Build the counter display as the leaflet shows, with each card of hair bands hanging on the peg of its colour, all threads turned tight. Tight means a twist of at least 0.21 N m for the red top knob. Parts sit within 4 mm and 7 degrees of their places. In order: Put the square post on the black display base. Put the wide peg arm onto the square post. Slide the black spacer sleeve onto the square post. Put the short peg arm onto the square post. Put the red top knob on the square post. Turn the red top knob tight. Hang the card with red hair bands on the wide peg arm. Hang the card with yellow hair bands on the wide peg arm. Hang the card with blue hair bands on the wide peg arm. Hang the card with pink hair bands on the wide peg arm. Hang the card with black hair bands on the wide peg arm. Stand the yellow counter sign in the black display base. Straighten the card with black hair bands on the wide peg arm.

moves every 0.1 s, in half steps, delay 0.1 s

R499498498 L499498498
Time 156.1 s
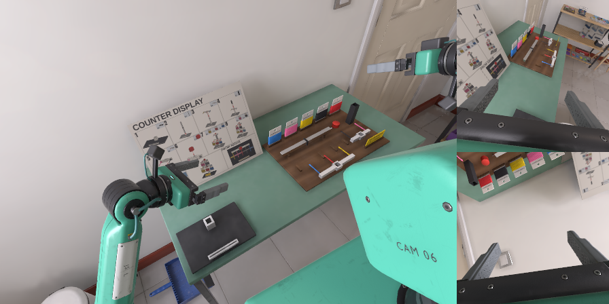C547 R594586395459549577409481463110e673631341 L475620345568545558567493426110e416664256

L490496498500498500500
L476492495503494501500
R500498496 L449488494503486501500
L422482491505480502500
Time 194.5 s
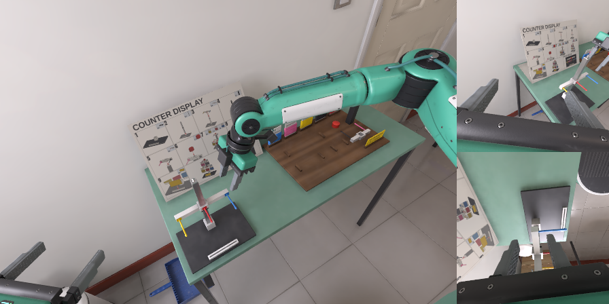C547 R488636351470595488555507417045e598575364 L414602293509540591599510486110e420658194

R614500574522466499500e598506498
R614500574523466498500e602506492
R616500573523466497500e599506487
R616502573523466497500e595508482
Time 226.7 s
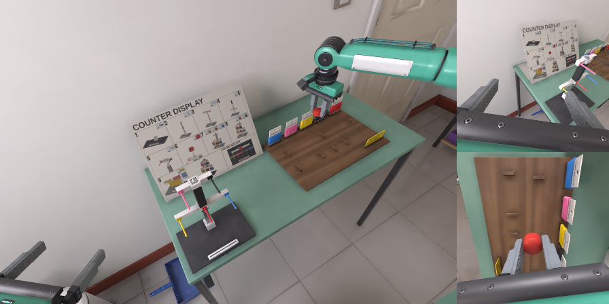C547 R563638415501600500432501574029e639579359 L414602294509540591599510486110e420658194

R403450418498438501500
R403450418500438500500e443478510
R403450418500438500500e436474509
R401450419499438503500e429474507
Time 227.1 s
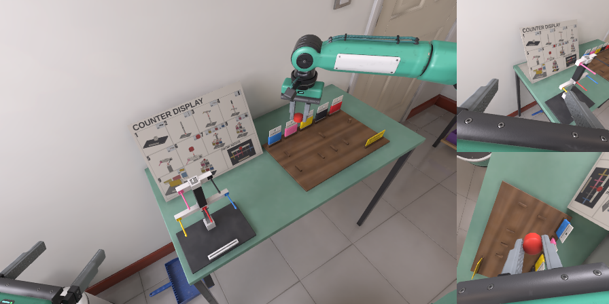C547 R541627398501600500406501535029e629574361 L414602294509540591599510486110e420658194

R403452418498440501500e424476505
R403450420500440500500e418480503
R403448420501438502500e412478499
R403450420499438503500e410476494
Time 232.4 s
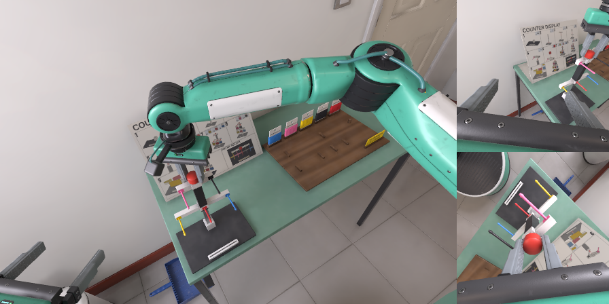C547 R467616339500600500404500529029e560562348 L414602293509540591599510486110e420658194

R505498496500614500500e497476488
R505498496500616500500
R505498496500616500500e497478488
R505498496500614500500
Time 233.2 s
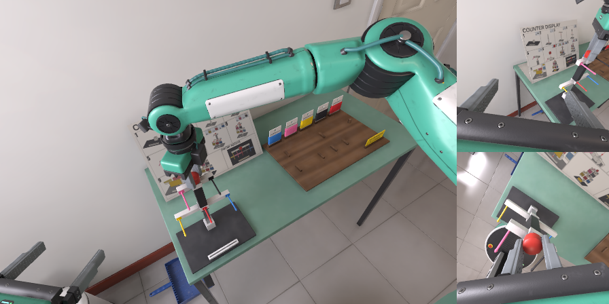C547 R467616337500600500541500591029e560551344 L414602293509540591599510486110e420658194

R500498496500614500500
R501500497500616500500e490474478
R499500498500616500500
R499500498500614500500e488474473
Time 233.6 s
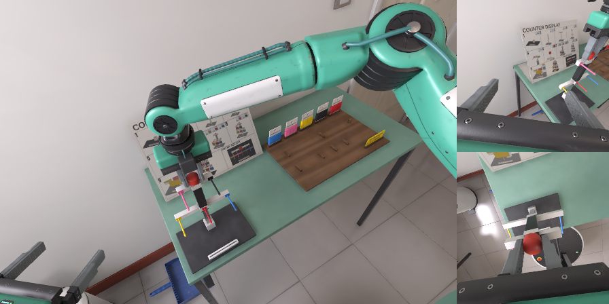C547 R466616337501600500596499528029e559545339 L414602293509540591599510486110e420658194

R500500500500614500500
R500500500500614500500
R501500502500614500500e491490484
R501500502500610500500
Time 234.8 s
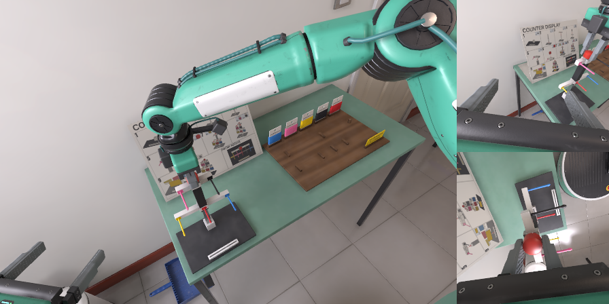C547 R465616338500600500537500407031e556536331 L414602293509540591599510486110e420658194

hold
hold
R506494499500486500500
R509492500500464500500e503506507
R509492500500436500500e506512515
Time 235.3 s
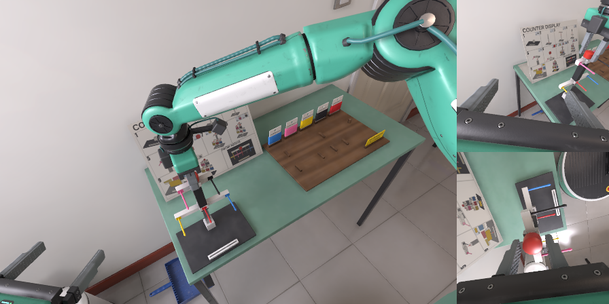C547 R465616338500600500540500408040e556537331 L414602293509540591599510486110e420658194

R506494499500410500500e506524524
R504498500500394500500
R502500499500388500500e502534525
R502498499501388502500
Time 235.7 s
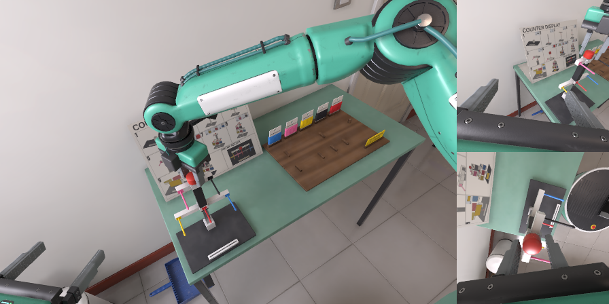C547 R466615338501600500586499449040e558541336 L414602293509540591599510486110e420658194

R504496498501388502500e501532522
R504498498500388500500
R504498498502388499500e497532517
R503500501502386499500
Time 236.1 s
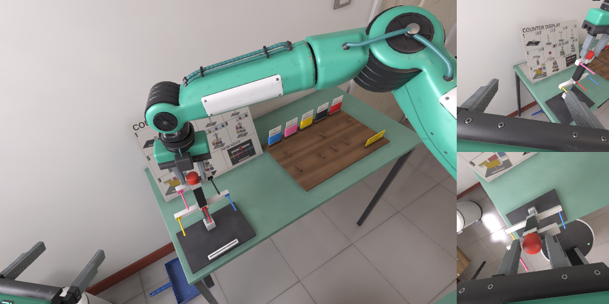C547 R466615338500600500595500530040e559547341 L414602293509540591599510486110e420658194

R502498499500388500500e498528514
R504498498500388500500
R504498498500386500500e499526512
R504500498500386500500
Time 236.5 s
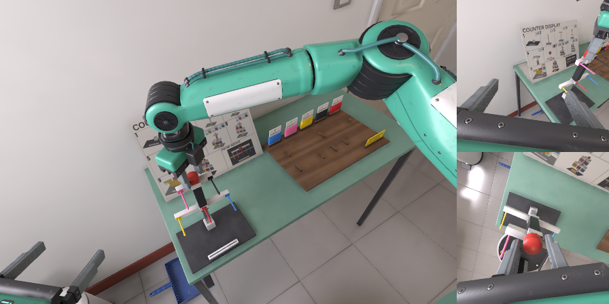C547 R466615338500600500541500591040e560553344 L414602294509540591599510486110e420658194

R502498499500388500500e495526509
R502498499502388499500
R504498498503388501500e494522507
R504498498500388500500
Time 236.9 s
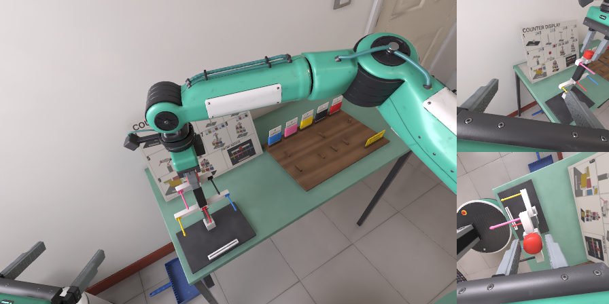C547 R466615338500600500459500591040e559558347 L414602294509540591599510486110e420658194

R504498500500388500500e496522506
R502498499500388500500
R502498499500386500500e495522504
R504498498500386500500
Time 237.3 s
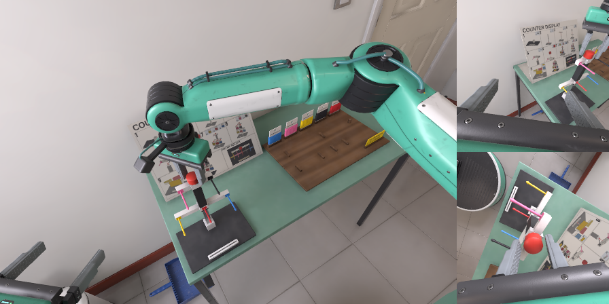C547 R466615338500600500405500531040e559563348 L414602294509540591599510486110e420658194

R504498498501388502500e497516503
R504498498501388502500
R504498498502388499500e494514501
R504500498500400500500
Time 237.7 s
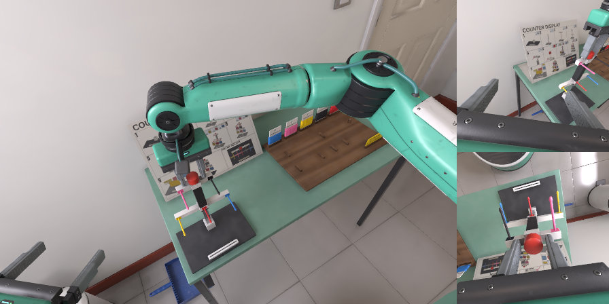C547 R466615338500600500414500449040e559567349 L414602294509540591599510486110e420658194

R502498499500422500500
R503498501500450500460
hold
R504498498501496502500
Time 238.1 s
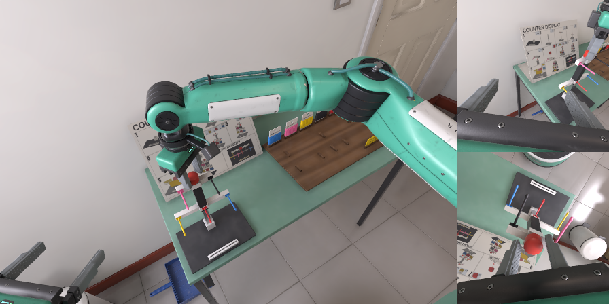C547 R466615338501600500457500410035e558569350 L414602294509540591599510486110e420658194

hold
R502498499500512500500e498494496
R502498499500534500500
R504498498500562500500
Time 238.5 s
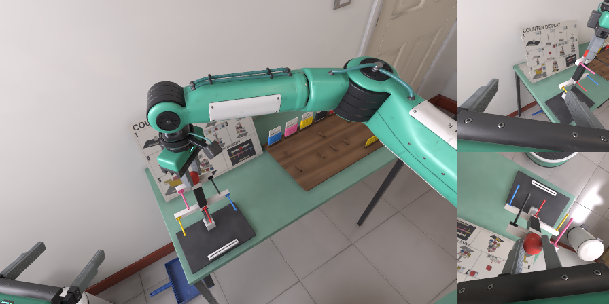C547 R466615338500600500456500410029e559569350 L414602294509540591599510486110e420658194

R504498498500588500500e498490496
R504498498500602500500
R502500499500606500500e497484493
R502498499500608500500
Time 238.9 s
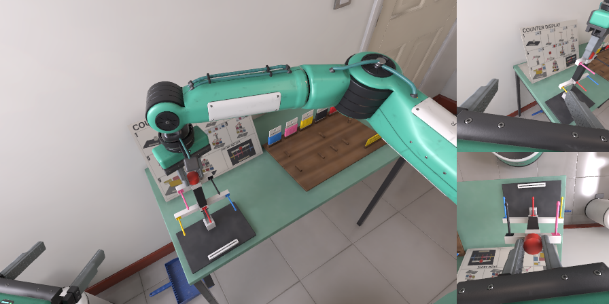C547 R466615338500600500413500450029e559567349 L414602294509540591599510486110e420658194

R504498498500610500500
R504498498500610500500e499484494
R504500498500608500500
R504500498500608500500e499482492
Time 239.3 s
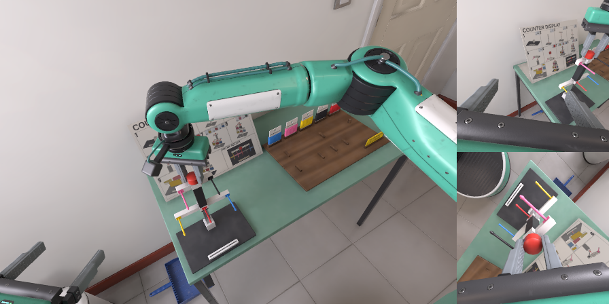C547 R466615338500600500402500519029e559563348 L414602294509540591599510486110e420658194

R504500498500608500500
R502500499500608500500e496482491
R503500501500608500500
R504500498500610500500e498480490
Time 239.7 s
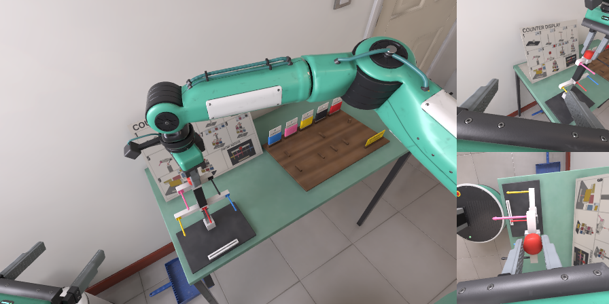C547 R466615338500600500455500589029e559559347 L414602293509540591599510486110e420658194

R504500498500608500500
R504500498500608500500e496478486
R504500498500608500500
R504500498500610500500e495476485
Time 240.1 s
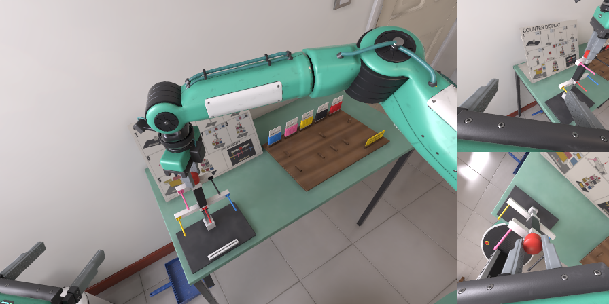C547 R466615338500600500534500594029e559554345 L414602293509540591599510486110e420658194

R502500499500608500500
R502500499500608500500e495476483
R504500498500608500500
R504500498500608500500e494476481
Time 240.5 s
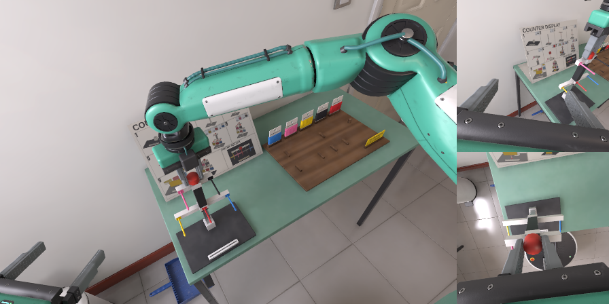C547 R466615338500600500592500540029e559548341 L414602293509540591599510486110e420658194

R504500498500608500500
R504500498500610500500e489474476
R504500498500608500500
R504500498500596500500e489476474
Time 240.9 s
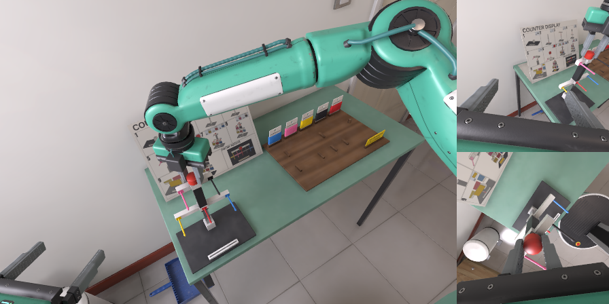C547 R466615338500600500592500461029e558542337 L414602294509540591599510486110e420658194

R504500498500576500500
R504500498500548500500
R502500499500520500500
hold
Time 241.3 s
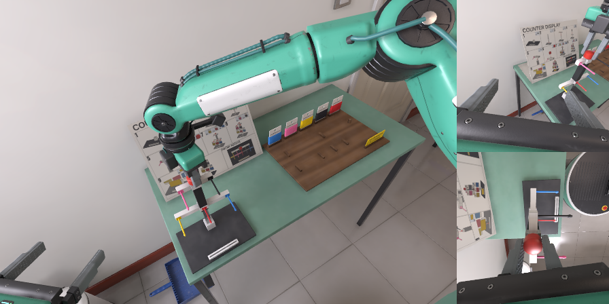C547 R466615338500600500557500418029e558538333 L414602293509540591599510486110e420658194

hold
hold
R504500498500498500511
hold
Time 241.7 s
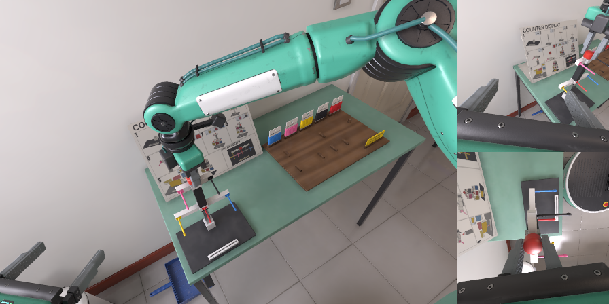C547 R466615338500600500555500416029e557538333 L414602293509540591599510486110e420658194

hold
R502496499500500500500
R504496498500488500500
R504498498500466500500
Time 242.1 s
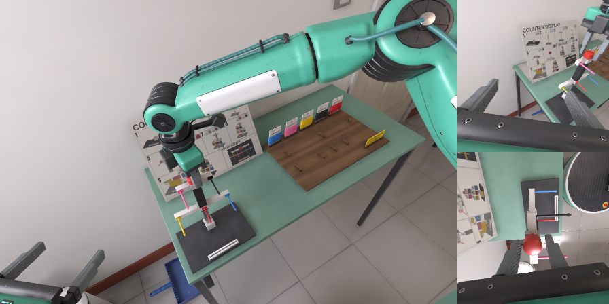C547 R466615338500600500556500417040e557538333 L414602294509540591599510486110e420658194

R502498499500438500500e499518513
R502498499500412500500
R504498498500398500500e502530523
R504500498500394500500
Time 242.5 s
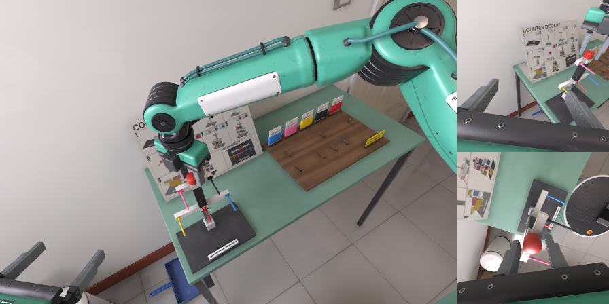C547 R466615338500600500590500456040e558541336 L414602293509540591599510486110e420658194

R502498499500392500500e500532520
R504498498500392500500
R504498498500390500500e501530517
R504498500500390500500
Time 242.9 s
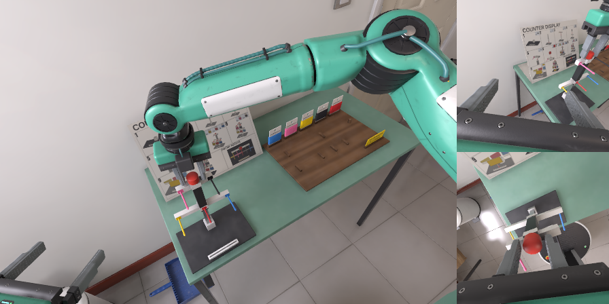C547 R466615338500600500594500535040e559547341 L414602293509540591599510486110e420658194

R502498499500392500500e497528512
R502498499500392500500
R502498499500392500500e496526511
R504498498500392500500
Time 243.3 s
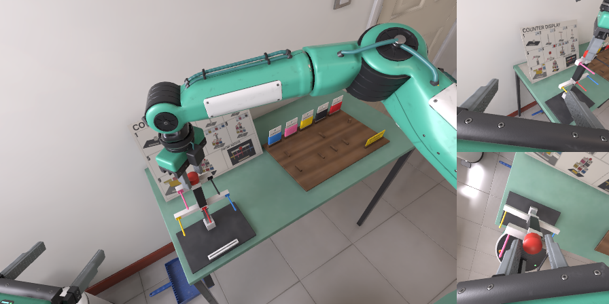C547 R466615338500600500539500592040e559553344 L414602293509540591599510486110e420658194

R504498498501392502500e498524510
R504500498501392502500
R504498498502390499500e493522505
R504498498502392499500
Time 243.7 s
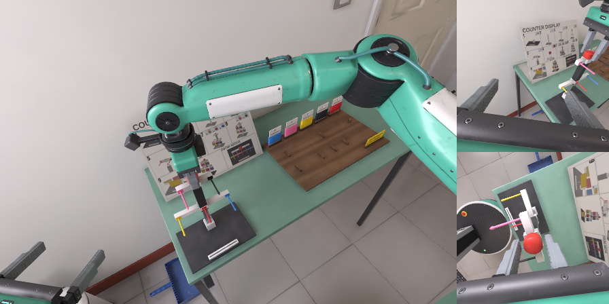C547 R466615338500600500460500592040e560558347 L414602293509540591599510486110e420658194

R502498499500392500500e495520504
R503498501500392500500
R502498499500392500500e495520504
R504500498500392500500
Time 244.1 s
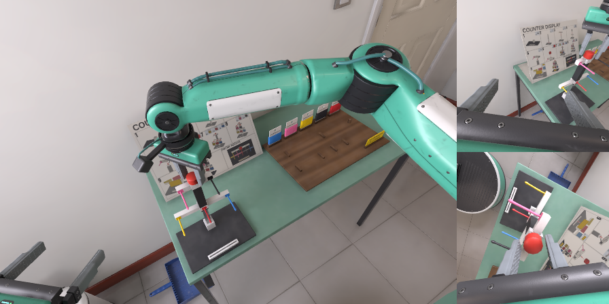C547 R466615338500600500406500535040e559562348 L414602293509540591599510486110e420658194

R504498498501392502500e495518504
R504498498501392502500
R502496499502390499500e496514500
R504498498502392499500
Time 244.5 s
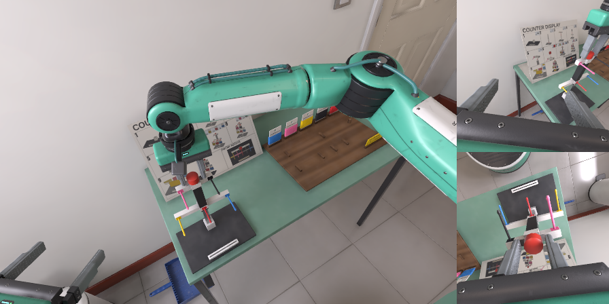C547 R466615338500600500410500456040e559566349 L414602294509540591599510486110e420658194

R502498499500404500500
R504500500500426500500e496512502
R504498498500452500460
hold
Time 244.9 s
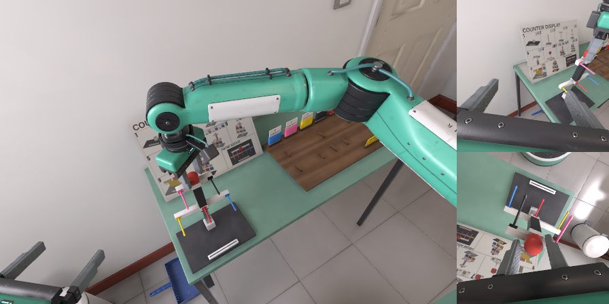C547 R466616338501600500454500411040e558569350 L414602294509540591599510486110e420658194

R501498497500496500500
hold
R502498499501512502500
R504498500499534503500
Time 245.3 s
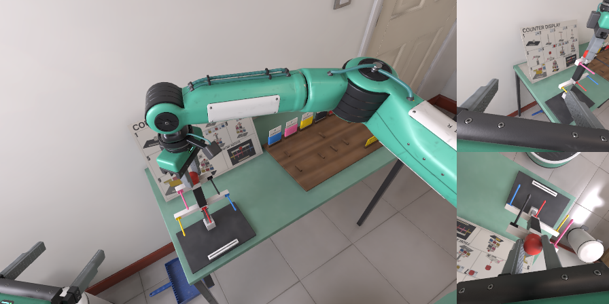C547 R466615338501600500458501409029e558569350 L414602293509540591599510486110e420658194

R504498500499562503500e502492499
R502500499500588500500
R501500497500602500500e499484494
R504500498500606500500
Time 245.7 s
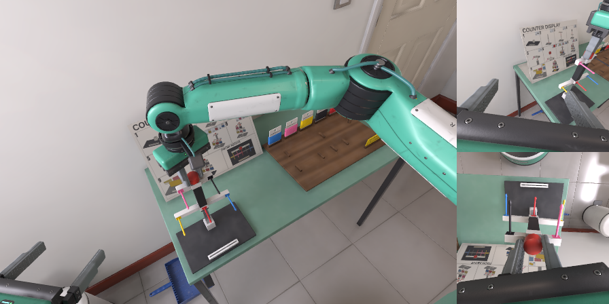C547 R466615338501600500419501442029e559568349 L414602293509540591599510486110e420658194

R504500498501608502500
R502500499501610502500e500488496
R503500501500610500500
R502500499500608500500e499482492
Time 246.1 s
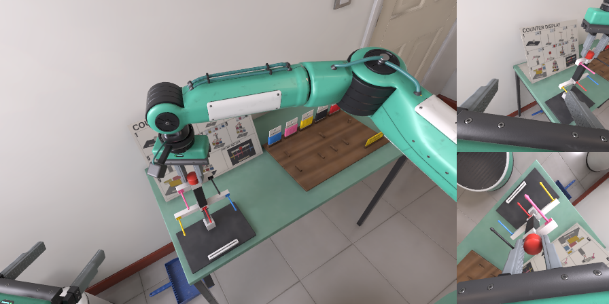C547 R466615338501600500402501519029e559564349 L414602293509540591599510486110e420658194

R504500498501608502500
R504500498501608502500e499482494
R503500501500608500500
R503500501500608500500e498480490
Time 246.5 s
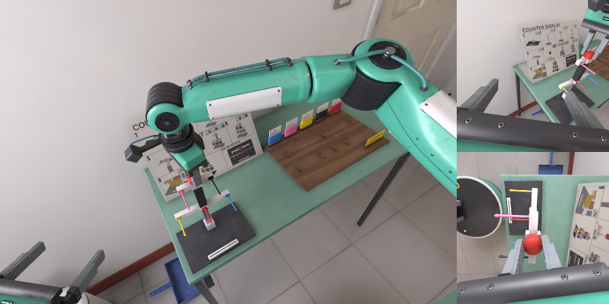C547 R466615338500600500446500584029e559560347 L414602293509540591599510486110e420658194

R504500500500608500500
R504500498500610500500e497478488
R504500498500610500500
R504500498500608500500e494476485
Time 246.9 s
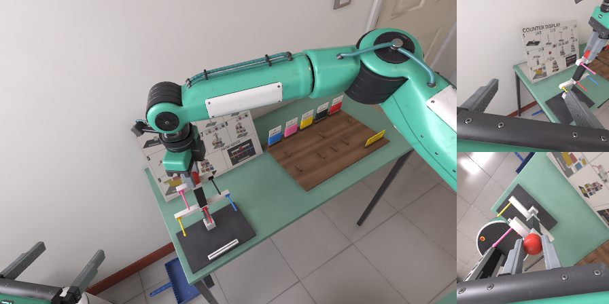C547 R466615338500600500524500597029e560556346 L414602294509540591599510486110e420658194

R504500498500608500500
R504500498500608500500
R504500498499608498500e490478483
R502500499499608498500
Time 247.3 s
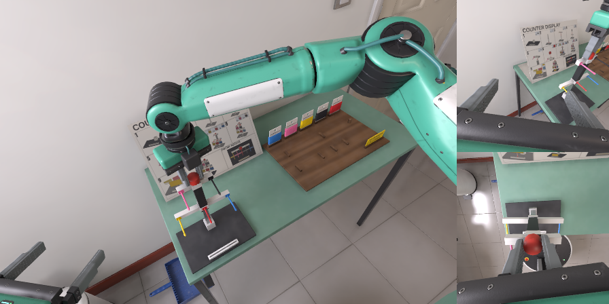C547 R466615338500600500587501550029e560551343 L414602293509540591599510486110e420658194

R504500498500608500500e490472478
R504500498502608499500
R504500498500608500500
R504500498499608498500e489476476
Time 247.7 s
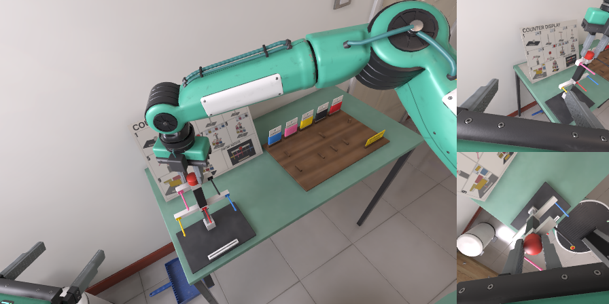C547 R466615338500600500596500472029e559544339 L414602293509540591599510486110e420658194

R504500498499596498500
R503500497500576500500
R504500498500548500500
R504500498500520500500
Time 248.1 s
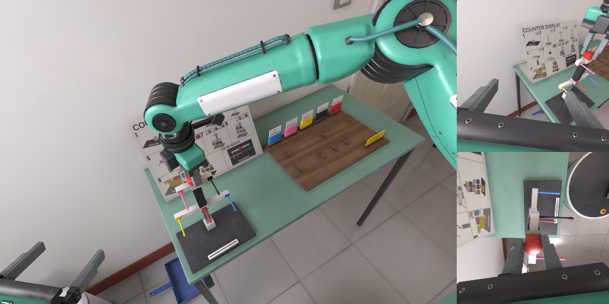C547 R466615338500600500560500420029e558539335 L414602293509540591599510486110e420658194

hold
hold
R502500499500500500511
hold
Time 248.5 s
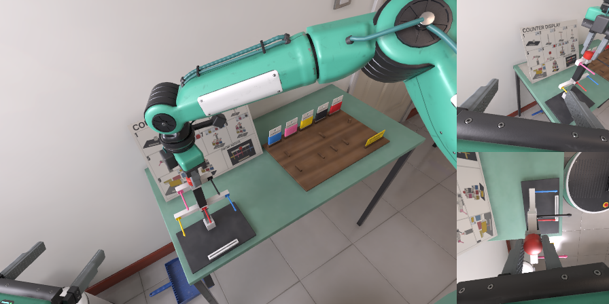C547 R466615338500600500556500417030e558538334 L414602293509540591599510486110e420658194

hold
hold
R504496498500496500500
R504496498500476500500e496506502
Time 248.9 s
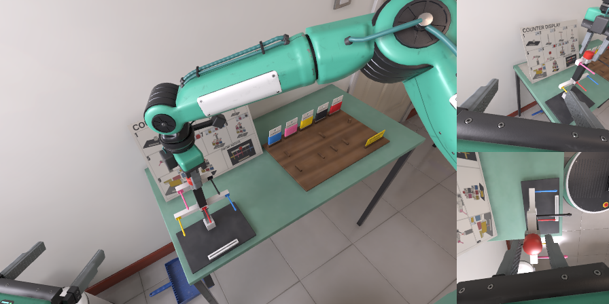C547 R466616338500600500556500417040e557539334 L414602294509540591599510486110e420658194

R504498498500452500500
R504498498500426500500
R504498498500404500500e501530522
R503498501500394500500
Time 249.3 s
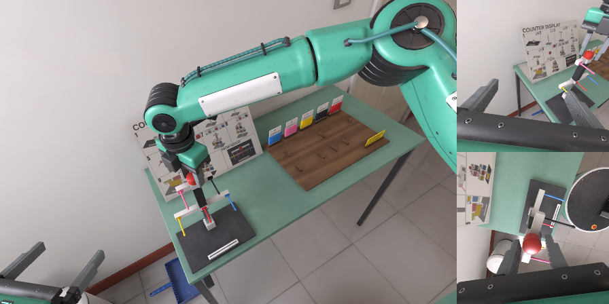C547 R466616338500600500585500448040e558541336 L414602293509540591599510486110e420658194

R502498499500392500500e500530520
R504500498500392500500
R504498498500390500500e498530516
R504498498500390500500
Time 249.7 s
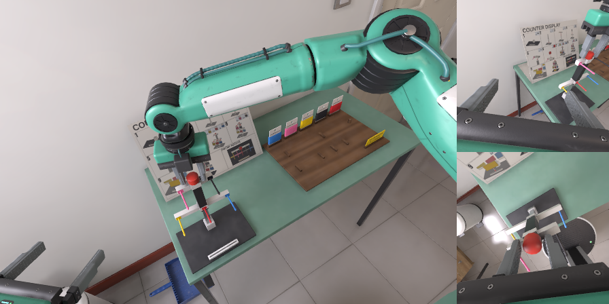C547 R466616338500600500597500525040e559547341 L414602293509540591599510486110e420658194

R502498499500392500500e499528513
R502498499500392500500
R502498499500392500500e496526511
R504500498500392500500
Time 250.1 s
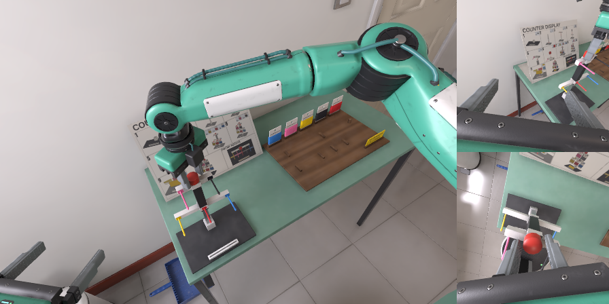C547 R466615338500600500557500582040e559553344 L414602294509540591599510486110e420658194

R504498498503392501500e498524510
R504498498501392502500
R504498498500390500500e496522506
R504500500502392499500
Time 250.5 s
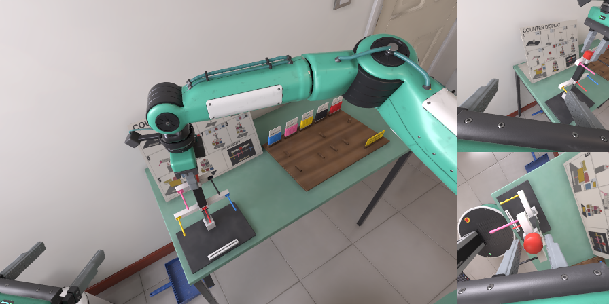C547 R466616338500600500470500595040e560558347 L414602293509540591599510486110e420658194

R502498499502392499500e493520503
R502498499500390500500
R502498499500392500500e495520504
R504498500500392500500
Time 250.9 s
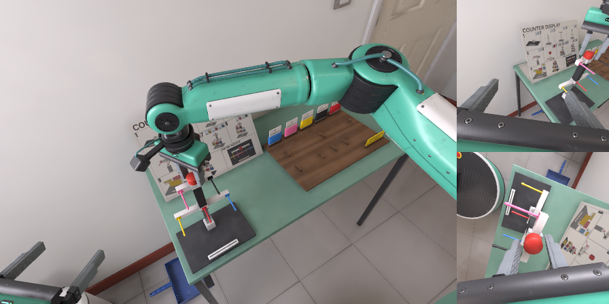C547 R466616338500600500410500543040e559563348 L414602293509540591599510486110e420658194

R504496498500392500500e495516502
R504500498500392500500
R502498499501390502500e495516502
R502498499501390502500
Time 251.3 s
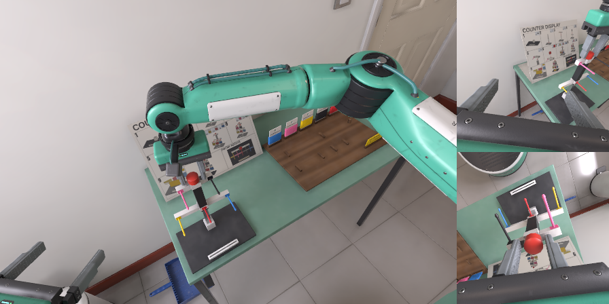C547 R466616338501600500407501464040e559566349 L414602293509540591599510486110e420658194

R504498498500396500500
R504500498500414500500e496510500
R504498498500438500460
R504496498501466502500
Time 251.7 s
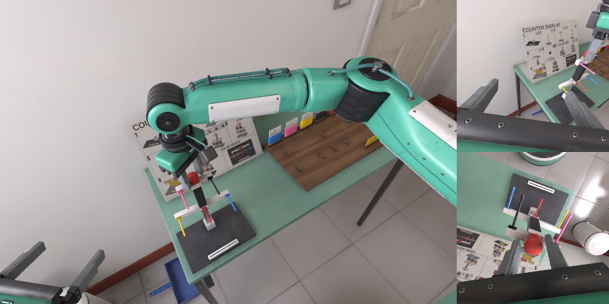C547 R466616338500600500451500413040e559569350 L414602294509540591599510486110e420658194

hold
R502498499
R502498499500504500500
R502498499500522500500
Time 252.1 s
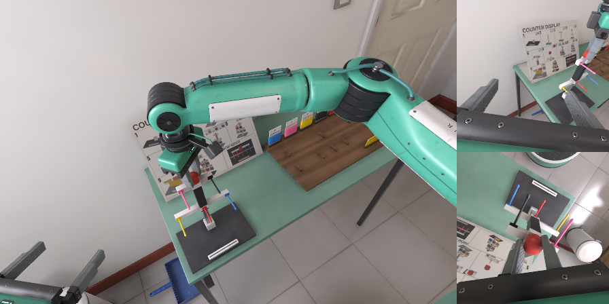C547 R466616338500600500460500408029e559569350 L414602294509540591599510486110e420658194

R502498499500548500500
R504498498500576500500e498490496
R504498498501596502500
R504498498501606502500e498488496
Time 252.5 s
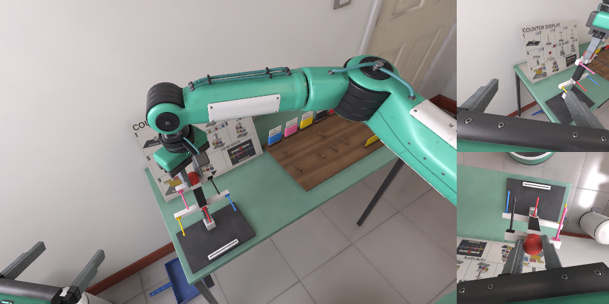C547 R466616338500600500425500433029e559568350 L414602294509540591599510486110e420658194

R502498499500608500500
R502498499500610500500e497484493
R502498499500608500500
R504498498500608500500e499482494
